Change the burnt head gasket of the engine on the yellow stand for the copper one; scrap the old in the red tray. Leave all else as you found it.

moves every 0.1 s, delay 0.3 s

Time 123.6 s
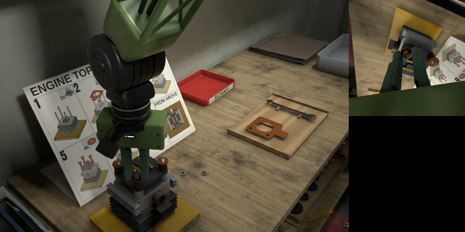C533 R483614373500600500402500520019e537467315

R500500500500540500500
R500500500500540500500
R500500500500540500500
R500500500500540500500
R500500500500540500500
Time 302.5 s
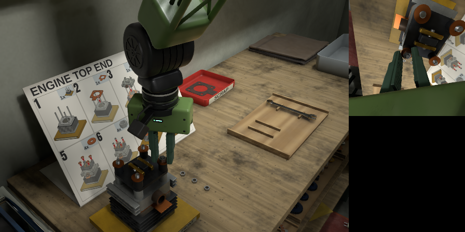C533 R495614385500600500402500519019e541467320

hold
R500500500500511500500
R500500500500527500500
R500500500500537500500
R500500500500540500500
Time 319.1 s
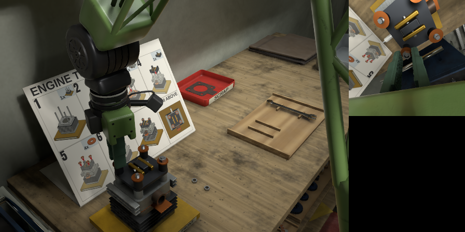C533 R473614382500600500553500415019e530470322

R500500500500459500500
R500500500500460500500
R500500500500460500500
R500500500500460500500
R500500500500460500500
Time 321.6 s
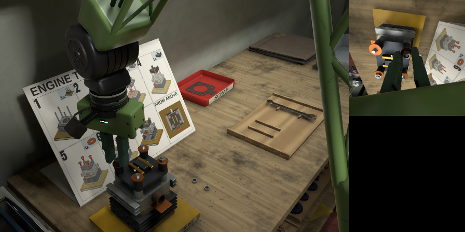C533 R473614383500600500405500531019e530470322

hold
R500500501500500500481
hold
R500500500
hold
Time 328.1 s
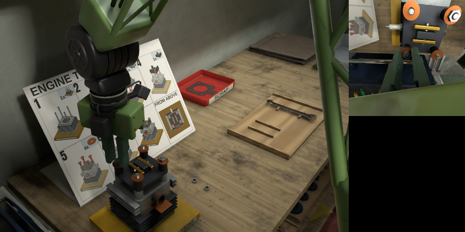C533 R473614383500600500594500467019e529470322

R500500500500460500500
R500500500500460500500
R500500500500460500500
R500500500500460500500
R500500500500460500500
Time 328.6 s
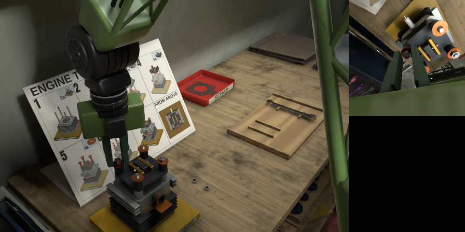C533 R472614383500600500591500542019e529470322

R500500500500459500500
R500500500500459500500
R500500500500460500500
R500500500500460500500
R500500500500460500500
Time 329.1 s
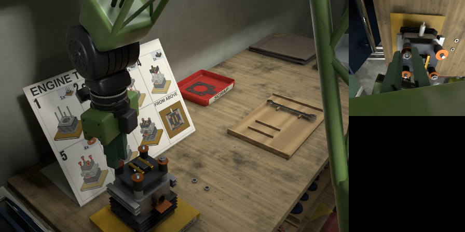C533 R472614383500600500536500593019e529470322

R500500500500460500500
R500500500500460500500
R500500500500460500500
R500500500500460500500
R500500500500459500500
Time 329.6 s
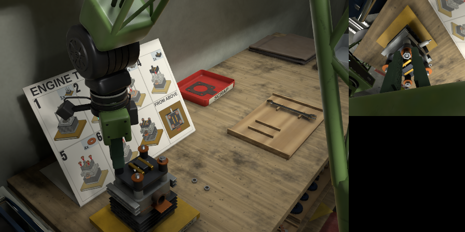C533 R472614383500600500461500592019e529470322

R500500500500460500500
R500500500500462500500
R500500500500465500500
R500500500500476500500
hold
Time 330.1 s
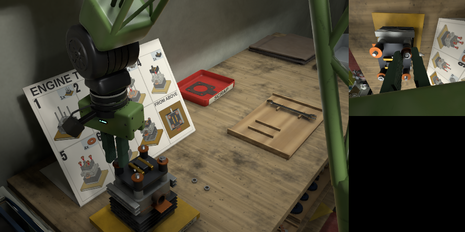C533 R473614383500600500408500540019e529470323

hold
R500500500500500500481
hold
hold
hold
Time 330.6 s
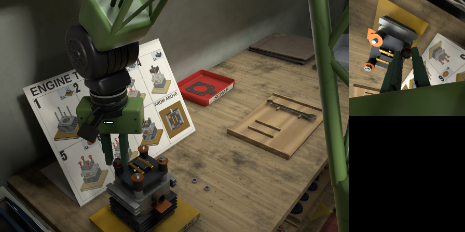C533 R473614383500600500400500505019e529470323

hold
R500500500501512500500
R500500500501529500500
R500500500500538500500
R500500500500540500500
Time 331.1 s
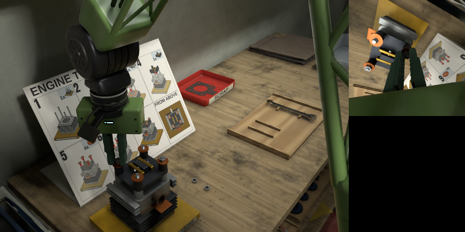C533 R473614382500600500400500505012e529470323

R500500500500540500500
R500500500500540500500
R500500500500541500500
R500500500500541500500
R500500500500540500500
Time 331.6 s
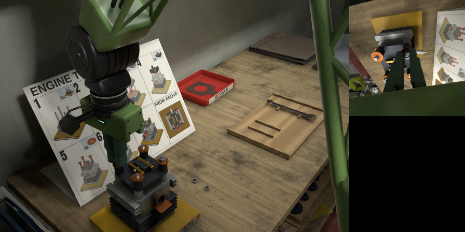C533 R473614383500600500424500566012e529470322

R500500500500540500500
R500500500500540500500
R500500500500540500500
R500500500500540500500
R500500500500540500500
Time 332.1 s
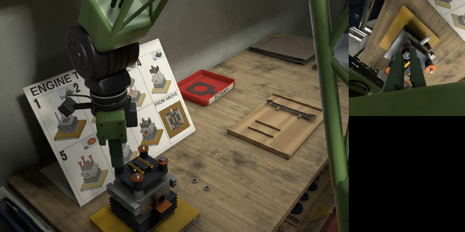C533 R473614383500600500492500600012e529470323

R500500500500540500500
R500500500500541500500
R500500500500541500500
R500500500500540500500
R500500500500540500500
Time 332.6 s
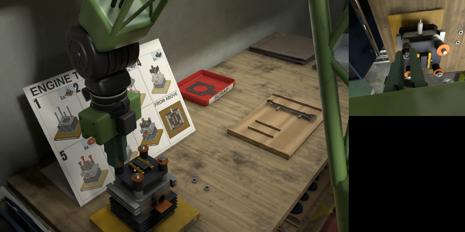C533 R473614383500600500563500578012e529470323

R500500500500540500500
R500500500500540500500
R500500500500540500500
R500500500500540500500
R500500500500540500500
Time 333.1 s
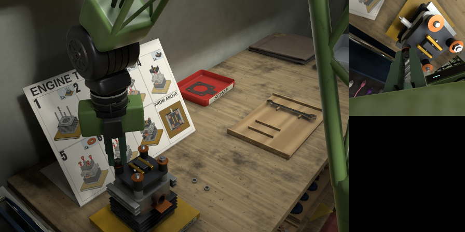C533 R473614383500600500599500512012e529470323

R500500500500541500500
R500500500500541500500
R500500500500540500500
R500500500500540500500
R500500500500540500500
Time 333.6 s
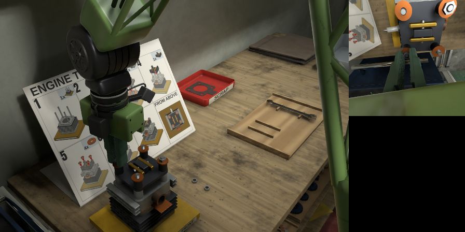C533 R473614383500600500580500439012e529470323

R500500500500540500500
R500500500500540500500
R500500500500540499500
R500500500500539499500
R500500500500537500500
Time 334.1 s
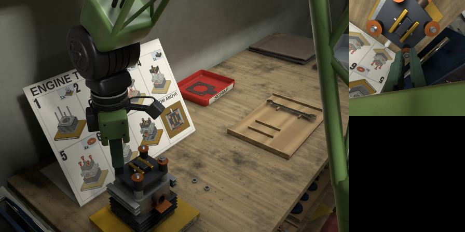C533 R473614383500600500515500401012e529470323

R500500500500530500500
R500500500500515500500
R500500500500504500500
hold
hold
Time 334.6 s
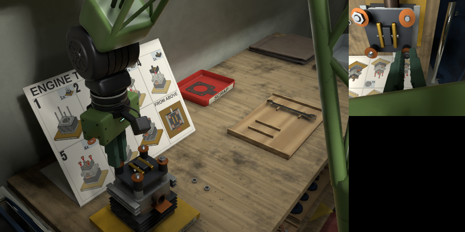C533 R473614383500600500449500414012e529470323

R500500500500500500510
R500500500500500500507
hold
hold
R500500500500493500500
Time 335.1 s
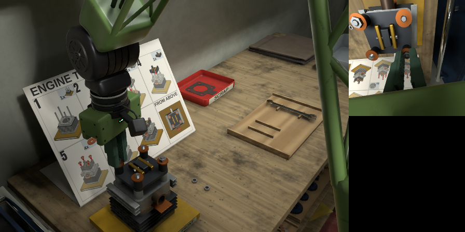C533 R473614383500600500446500416014e529470323

R500500500500478500500
R500500500500465500500
R500500500500460500500
R500500500500460500500
R500500500500460500500
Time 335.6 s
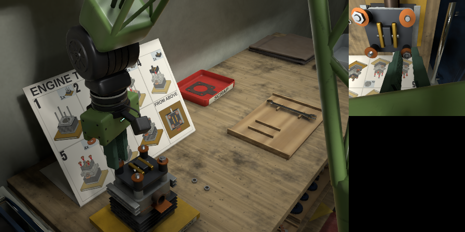C533 R473614383500600500459500409019e529470323

R500500500500460500500
R500500500500460500500
R500500500500459500500
R500500500500459500500
R500500500500460500500
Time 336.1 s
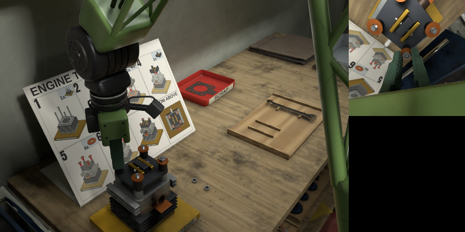C533 R473614383500600500533500406019e529470323

R500500500500460500500
R500500500500460500500
R500500500499460500500
R500500500499460500500
R500500500500460500500
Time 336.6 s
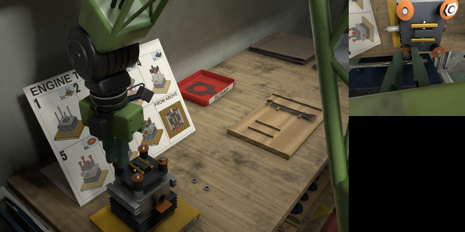C533 R473614383500600500590500456019e529470322

R500499500500460500500
R500500500500459500500
R500500501500459500500
R500500500500460500500
R500500500500460500500
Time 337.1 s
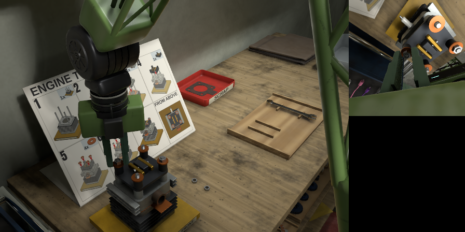C533 R473614382500600500595500530019e529470323

R500500500500460500500
R500500500500460500500
R500500500500460500500
R500500500500460500500
R500500500500460500500
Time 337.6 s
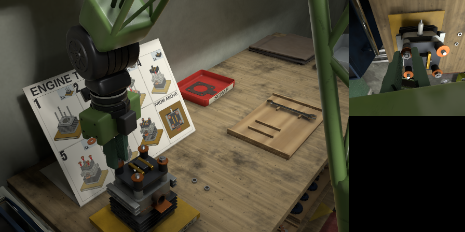C533 R473614383500600500547500588019e529470323

R500500500500460500500
R500500500500459500500
R500500500500459500500
R500500500500460500500
R500500500500460500500
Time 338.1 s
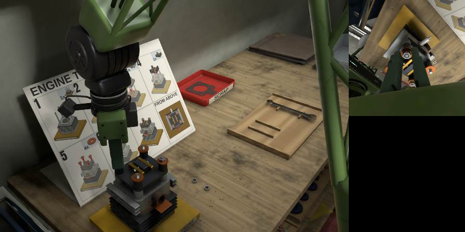C533 R473614383500600500473500596019e529470323

R500500500500460500500
R500500500500460500500
R500500500500462500500
R500500500500467500500
R500500500500479500500
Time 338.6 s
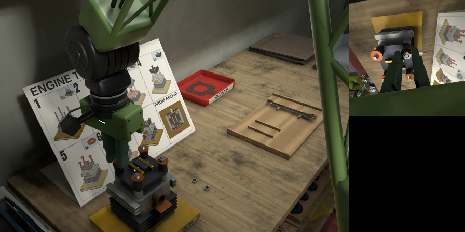C533 R473614383500600500414500550019e529470323

hold
hold
R500500500500500500481
hold
hold
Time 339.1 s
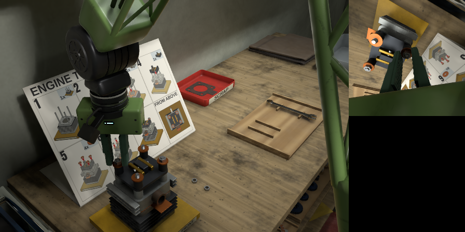C533 R473614383500600500400500504019e529470323

hold
R500500500500502500500
R500500500500516500500
R500500500500532500500
R500500500500539500500
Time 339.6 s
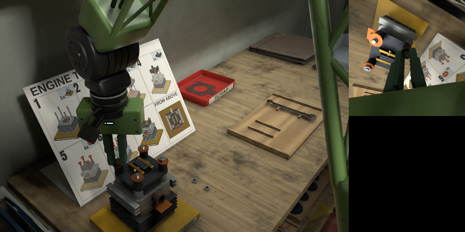C533 R473614383500600500400500504012e529470323

R500500500500540500500
R500500500500540500500
R500500500500540500500
R500500500500540500500
R500500500500540500500
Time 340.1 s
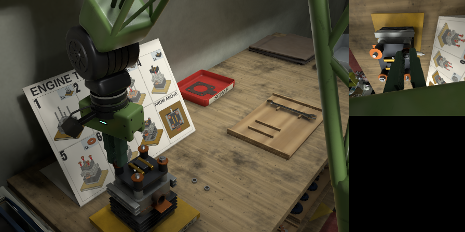C533 R473614383500600500417500556012e529470323

R500500500500540500500
R500500500500540500500
R500500500500541500500
R500500500500541500500
R500500500500540500500
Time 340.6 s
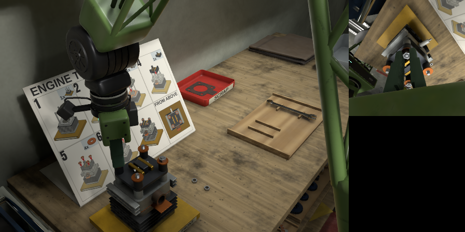C533 R473614383500600500479500598012e529470323

R500500500500540500500
R500500500500540500500
R500500500500540500500
R500500500500540500500
R500500500500540500500
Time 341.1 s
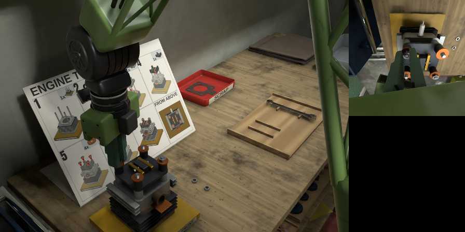C533 R473614383500600500553500585012e529470323

R500500500500541500500
R500500500500541500500
R500500500500540500500
R500500500500540500500
R500500500500540500500
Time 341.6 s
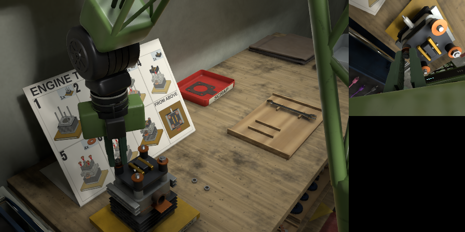C533 R473614383500600500597500524012e529470323

R500500500500540500500
R500500500500540500500
R500500500500540500500
R500500500500540500500
R500500500500541500500
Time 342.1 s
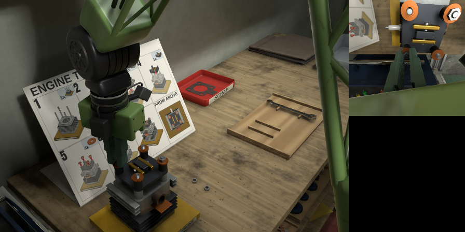C533 R473614383500600500587500450012e529470323

R500500500500541500500
R500500500500540500500
R500500500500540500500
R500500500500540500500
R500500500500539500500
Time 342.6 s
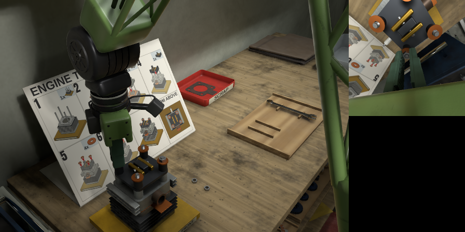C533 R473614383500600500527500404012e529470323

R500500500500536500500
R500500500500526500500
R500500500500512500500
hold
hold
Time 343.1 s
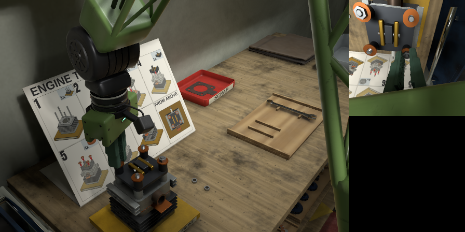C533 R473614383500600500455500411012e529470323

R500500500500500500510
R500500500500500500507
hold
hold
R500500500500497500500
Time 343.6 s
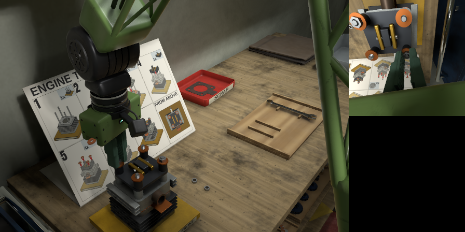C533 R473614383500600500446500416012e529470323

R500500500500483500500
R500500500500468500500
R500500500500461500500
R500500500500460500500
R500500500500460500500
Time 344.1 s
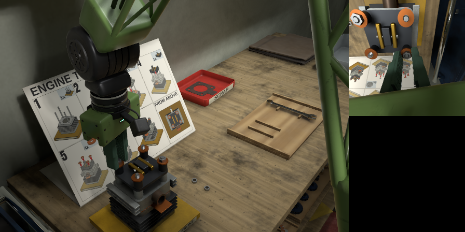C533 R473614383500600500456500410019e529470323

R500500500500460500500
R500500500500460500500
R500500500500459500500
R500500500500459500500
R500500500500460500500
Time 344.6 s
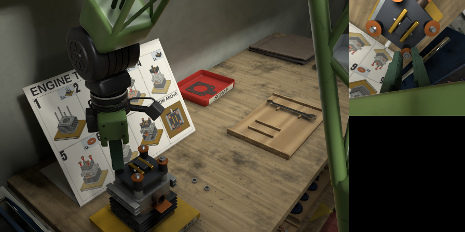C533 R473614383500600500529500404019e529470323

R500500500500460500500
R500500500500460500500
R500500500500460500500
R500500500500460499500
R500500500500460499500
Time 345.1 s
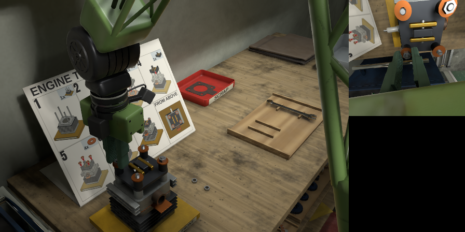C533 R473614383500600500588500452019e529470323

R500500500500460500500
R500500500500459500500
R500500500500459500500
R500500500500460500500
R501499500500460500500
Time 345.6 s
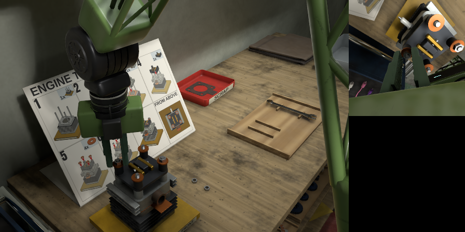C533 R473614383500600500597500526019e529470323

R500500500500460500500
R500500500500460500500
R500500500500460500500
R500500500500460500500
R500500500500460500500
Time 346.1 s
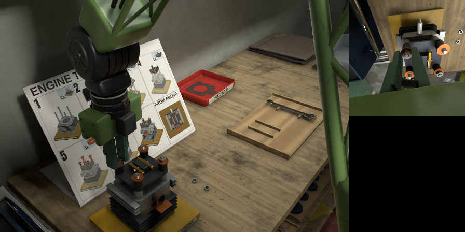C533 R473614383500600500551500586019e529470323

R500500500500460500500
R500500500500459500500
R500500500500459500500
R500500500500460500500
R500500500500460500500
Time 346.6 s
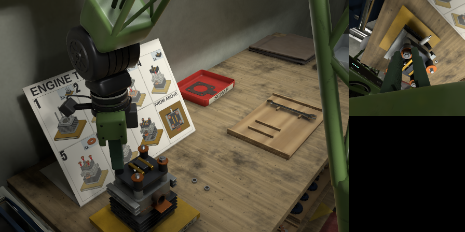C533 R473614383500600500478500597019e529470323

R500500500500460500500
R500500500500460500500
R500500500500462500500
R500500500500464500500
R500500500500475500500
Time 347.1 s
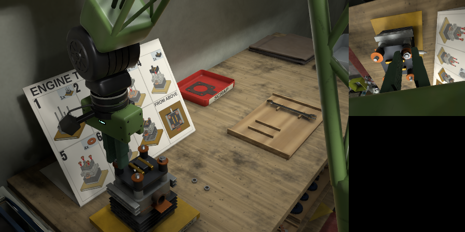C533 R473614383500600500416500554019e529470323

R500500500500489500500
hold
R500500500500500500481
hold
hold
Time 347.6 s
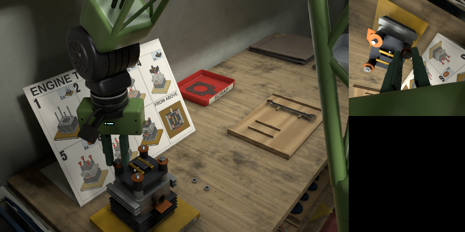C533 R473614383500600500400500505019e529470323

hold
hold
hold
hold
hold
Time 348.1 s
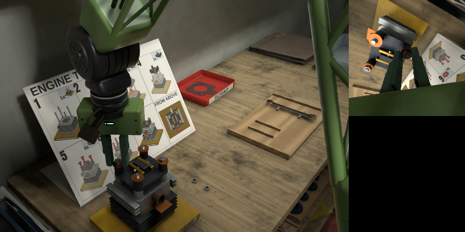C533 R473614383500600500400500505018e529470323

hold
R500500500500511500500
R500500500500527500500
R500500500500537500500
R500500500500540500500
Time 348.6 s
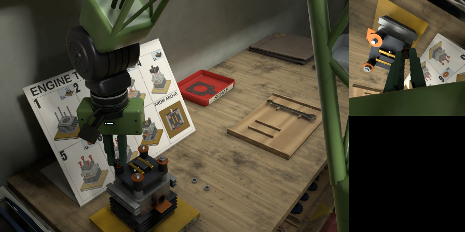C533 R473614383500600500400500505012e529470323

R500500500500541500500
R500499500500540500500
R500499500500540499500
R500499500500540500500
R500499500500540500500
